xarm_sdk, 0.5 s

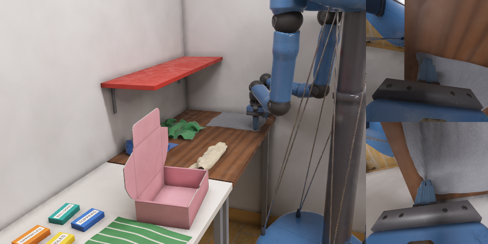R 425 -236 14, 1 -2 -100, 95 31 0, 2. L 361 -27 15, 0 0 -100, 95 31 0, 0. Base. Camera -588 1535 642, 66 -69 -31, -73 -68 -5
right.set_servo_cartesian([424.8, -236.2, 14.0, 179.8, 1.4, 108.1])
right.set_gripper_position(14)
left.set_servo_cartesian([361.4, -27.0, 14.7, -180.0, -0.3, 108.0])
left.set_gripper_position(0)
base.move(0.0, 0.0, 0.0)

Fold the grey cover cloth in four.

right.set_servo_cartesian([424.9, -236.2, 13.7, 179.9, 1.4, 108.1])
right.set_gripper_position(54)
left.set_servo_cartesian([365.2, -26.3, 26.6, -179.9, -0.3, 108.0])
left.set_gripper_position(289)
base.move(0.0, 0.1, 0.0)
